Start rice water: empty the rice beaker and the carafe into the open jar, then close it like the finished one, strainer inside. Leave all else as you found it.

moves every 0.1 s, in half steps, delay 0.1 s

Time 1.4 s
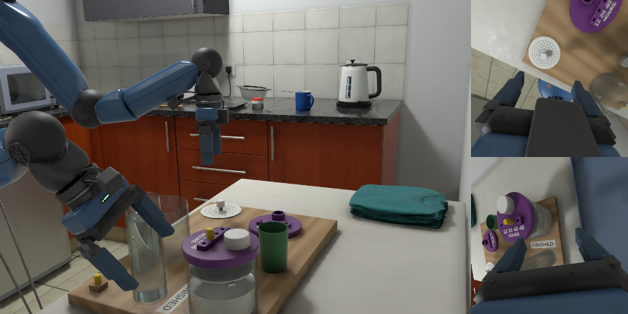C514 R464575403556582511460539417094e360550425 L481569525500600500486500401094e406536534

hold
R504494500
R510486497500500498500
R523470491497500494500 L500498500
R537452486495500489500
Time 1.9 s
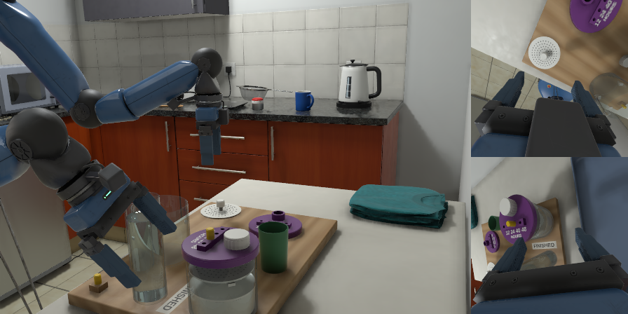C514 R465574403557582511460539417094e361549424 L481569525500600500486500401094e406536534

R546434482494500487500
R552422480494500485500
R550422480494500485500
R544428483496500486500
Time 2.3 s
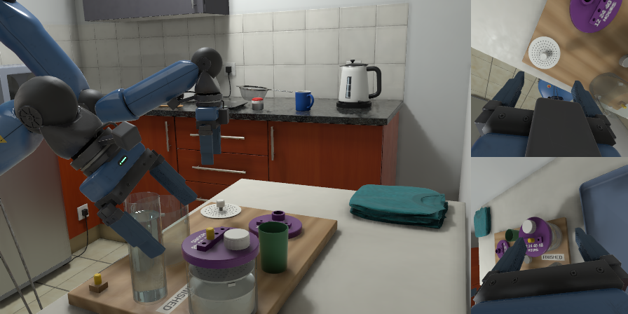C514 R475560399564576508464539416094e368547421 L481569525500600500486500401094e406535534

R533444488497500490500
R519462492497500492500
R510480497
hold
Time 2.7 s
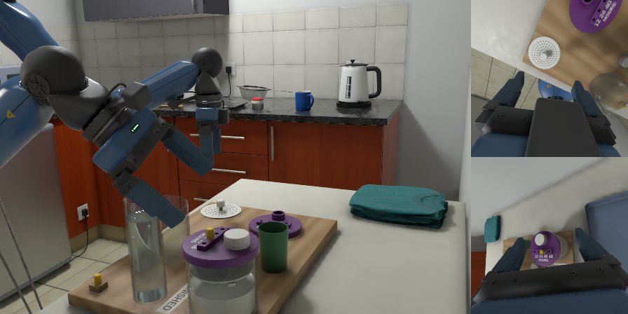C514 R482548396570571506467540414094e375543419 L481569525500600500486500401094e406535534

R500498500
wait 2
B501502499
B502508497
B504516495
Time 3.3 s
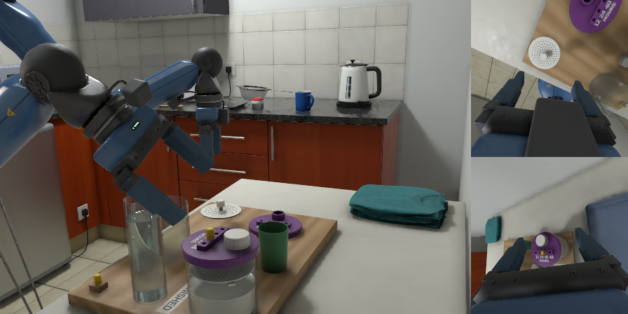C514 R483547396571571506467540415094e376543419 L482569525500600500486500401094e406535534

B506524492
B508531489
B510538487
B512544485
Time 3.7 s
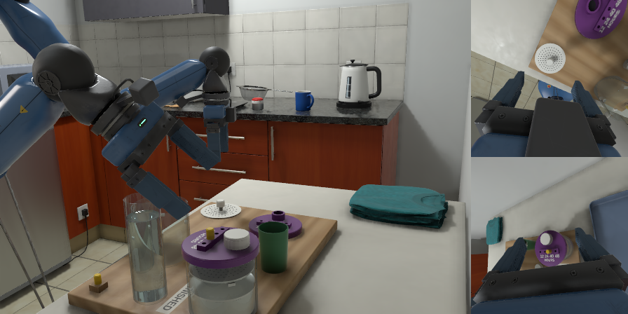C514 R484547403571571504465540415094e378543427 L487568531500600500483500401094e411535541

B513550482
B515555480
B516559479
B517562478
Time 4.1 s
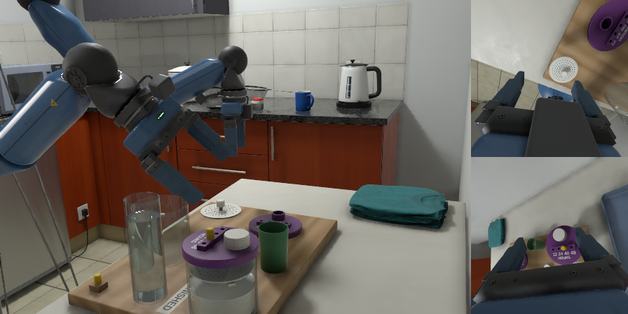C514 R489547415571571500460540418094e383543444 L498568544500600500477500403094e422535557

B518565477
B519566476
B519567476
B518567476
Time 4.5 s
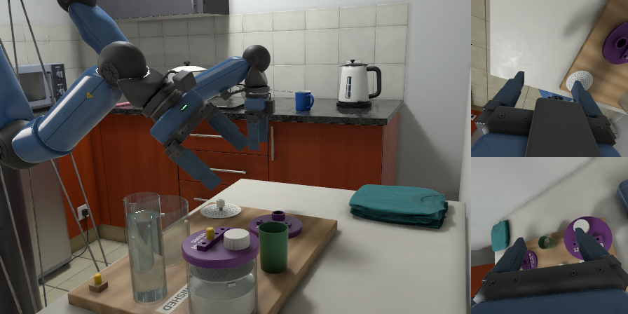C514 R496547432571571495454540421094e392543467 L515569559500600500470500404094e439535577

B518567476
B518565477
B517562478
B515558479
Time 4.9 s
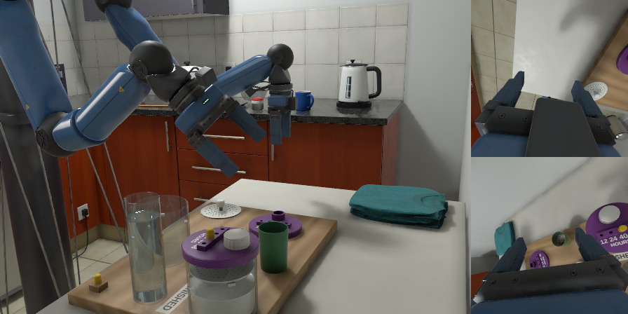C514 R504547447570571489448540424094e403543490 L532569573500600500464500407094e458535596

B514554481
B513549483
B512543485
B510537486
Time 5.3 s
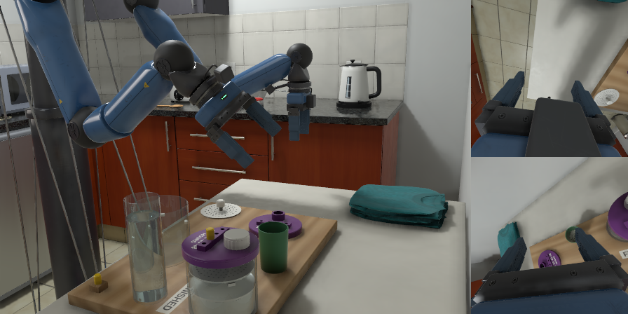C514 R511547459569571485444540427094e413543509 L546569583500600500458500409094e474535611

B508531489
B506523492
B504515495
B502508497
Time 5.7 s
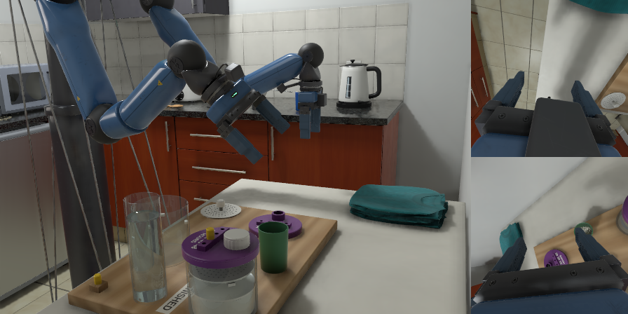C514 R515547465569571483442539429094e419543519 L554569588500600500456500410094e484535619

hold
hold
hold
hold
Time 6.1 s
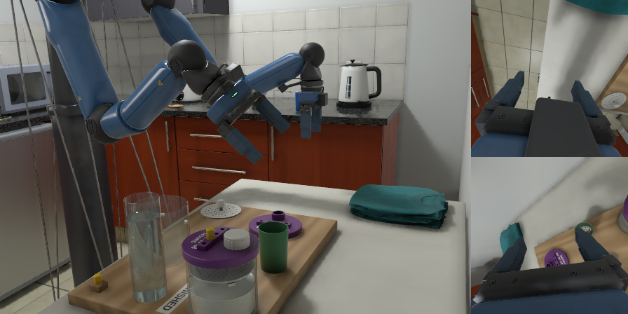C514 R515547465569571483442540429094e420543520 L554569588500600500455500411094e485535620

hold
R500500502
R498510500496504500500
R496522498490508499500
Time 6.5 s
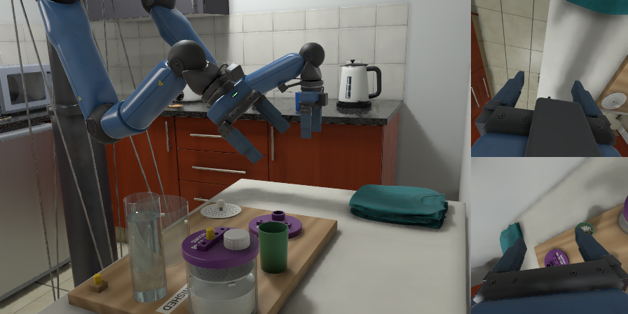C514 R515547465569571483441539429094e420543520 L554569588500600500455500411094e485535620

R492540501482514498500
R488554499476520499500
R488560501472522499500
R488560501472522499500
